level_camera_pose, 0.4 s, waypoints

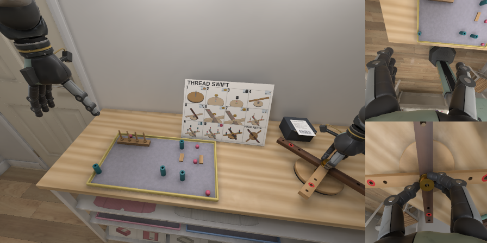R 565 519 377, -1 100 0, 78 1 62, 27, tips 0 -21 144, 23 11 144, 0 24 147, -23 78 146. L -316 260 369, 0 100 0, 99 0 -11, 126, tips 0 76 145, 23 -74 147, 0 -74 147, -23 -74 147. Base. Camera 614, 0 64 77, 100 0 0
R641630344499600500578501562027t500500500i500500500m500500500r500500500 L421565342500600500599500489126t500500500i500500500m500500500r500500500 B500500500

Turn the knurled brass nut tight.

R642630344499600500578501562043t500489500i500522502m500506499r500520487
